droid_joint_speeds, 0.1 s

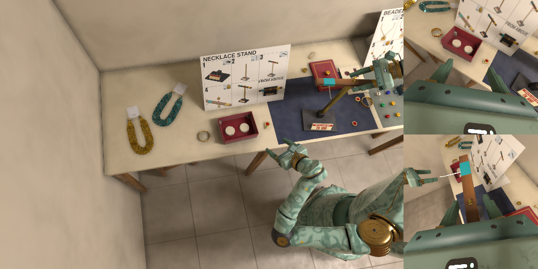R joints 97 33 -32 105 121 -119 -124, 562 -124 1167, 50 57 -65, 74 -67 -1, 56. L joints 68 48 -32 129 83 -115 -98, 577 238 1013, 78 -11 -62, -14 -99 0, 79. Torso joints 205. Base. Camera 521 698 2109, 26 -21 -94, -64 -77 0

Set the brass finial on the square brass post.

[0.04, 0.00, -0.01, -0.03, 0.03, -0.01, 0.01, 0.49, 0.00, 0.00, 0.00, 0.01, 0.00, 0.00, 0.00, 0.29, 0.000, 0.000, 0.000, 0.00]
